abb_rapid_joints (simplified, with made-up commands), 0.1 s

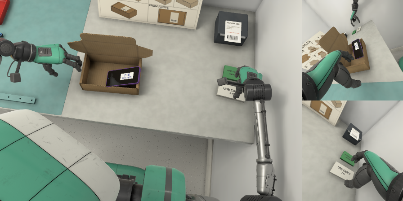R joints 5 58 -2 98 48 -58 18, 498 -450 888, 1 0 -100, 99 -14 1, 69, tips 15 5 124, 24 89 126, 6 89 125, -10 41 66, -22 39 60. L joints 20 41 -16 102 84 -73 -49, 454 169 911, 2 -22 -97, -34 92 -21, 74, tips 15 -2 124, 24 -92 125, 6 -92 125, -10 -40 66, -22 -39 60. Torso joints 306. Base. Camera 49 -169 1829, 34 2 -94, 14 -99 3
T_ROB_R: MoveAbsJ [5.2,58.1,-1.5,97.9,47.5,-58.4,18.1], v10, fine, tool0;
T_ROB_R: g_MoveTo 69.1;
T_ROB_R: Set_thumb [14.6,4.8,124.0];
T_ROB_R: Set_index [23.6,88.8,125.7];
T_ROB_R: Set_middle [6.2,88.9,125.4];
T_ROB_R: Set_ring [-10.0,40.7,65.5];
T_ROB_R: Set_little [-21.7,38.7,59.6];
T_ROB_L: MoveAbsJ [20.0,41.2,-16.2,102.1,84.1,-73.1,-49.3], v10, fine, tool0;
T_ROB_L: g_MoveTo 74.5;
T_ROB_L: Set_thumb [14.9,-2.4,124.2];
T_ROB_L: Set_index [23.6,-91.8,125.4];
T_ROB_L: Set_middle [6.2,-91.8,125.2];
T_ROB_L: Set_ring [-9.8,-40.4,66.1];
T_ROB_L: Set_little [-21.7,-39.0,59.7];
Set_torso [305.9];
Set_base [0.0,0.0,0.0];

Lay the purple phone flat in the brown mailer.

T_ROB_R: g_MoveTo 69.5;
T_ROB_R: Set_thumb [14.7,4.6,124.0];
T_ROB_R: Set_index [23.6,88.1,125.7];
T_ROB_R: Set_middle [6.1,89.4,125.3];
T_ROB_R: Set_ring [-10.1,40.8,65.2];
T_ROB_R: Set_little [-21.4,38.6,59.6];
T_ROB_L: MoveAbsJ [17.3,41.2,-15.8,107.2,78.2,-68.5,-36.2], v300, fine, tool0;
T_ROB_L: g_MoveTo 75.3;
T_ROB_L: Set_thumb [14.9,-1.6,124.1];
T_ROB_L: Set_index [23.6,-92.3,125.4];
T_ROB_L: Set_middle [6.1,-92.4,125.2];
T_ROB_L: Set_ring [-9.8,-40.0,66.0];
T_ROB_L: Set_little [-21.4,-38.9,60.0];
Set_base [0.1,0.0,0.0];
